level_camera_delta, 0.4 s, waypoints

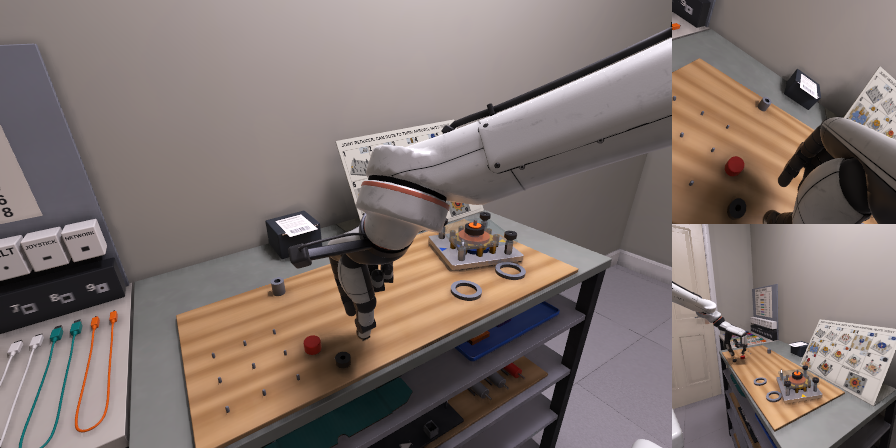R 5 375 453, 2 100 2, -29 -1 96, 19, tips 22 38 177, 22 96 178, 9 61 105, -14 57 94, -30 55 85. Base. Camera 1257, -3 42 91, 100 8 0

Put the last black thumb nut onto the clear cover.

R472530471498493502499t500499500i500500500m500500500r500500500l500500500 B500500500
